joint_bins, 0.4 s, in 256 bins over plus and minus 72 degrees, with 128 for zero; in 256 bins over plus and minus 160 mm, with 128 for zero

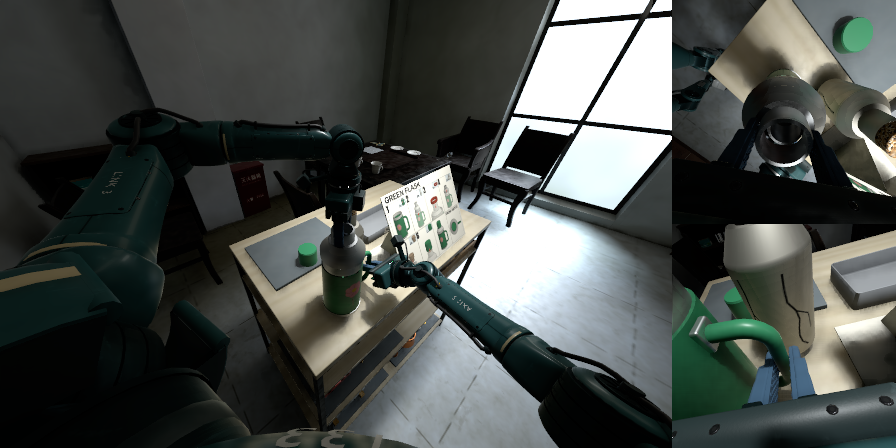R joints 62 -11 -85 38 -64 24 -59, 564 236 947, 26 83 -49, 95 -30 -1, 13. L joints 112 53 -110 100 102 -86 151, 469 267 1120, 1 0 -100, 96 28 1, 57. Torso joints 501. Base. Head 33 35. Camera 103 48 1446, 69 45 -58, 55 -84 0

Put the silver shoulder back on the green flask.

128 128 128 128 128 128 128 1 127 128 124 129 127 133 128 109 128 128 128 128 128 128
